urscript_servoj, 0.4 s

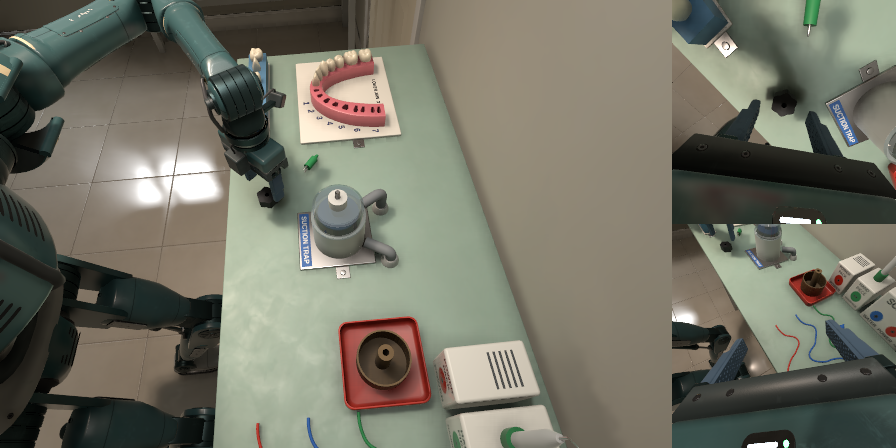R joints -11 43 42 144 -83 90 -39, 315 -258 162, 49 63 -60, 87 -41 28, 110. L joints 84 58 -87 121 -93 91 106, 383 226 53, 0 1 -100, 69 -72 -1, 64. Torso joints 363. Base. Camera 490 -208 609, 3 51 -86, 100 -9 -2
servoj([-0.1934, 0.7582, 0.7379, 2.5071, -1.4514, 1.5710, -0.6737]) # right
rq_move(0) # right
servoj([1.4697, 1.0193, -1.5126, 2.1187, -1.6318, 1.5822, 1.8584]) # left
rq_move(106) # left
set_torso([0.363])
set_base([0.000, 0.000, 0.0000])

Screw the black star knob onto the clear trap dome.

servoj([-0.1976, 0.7534, 0.7365, 2.5074, -1.4556, 1.5703, -0.6790]) # right
servoj([1.4299, 1.0203, -1.5529, 2.1183, -1.6961, 1.5254, 1.8605]) # left
rq_move(120) # left
set_torso([0.364])
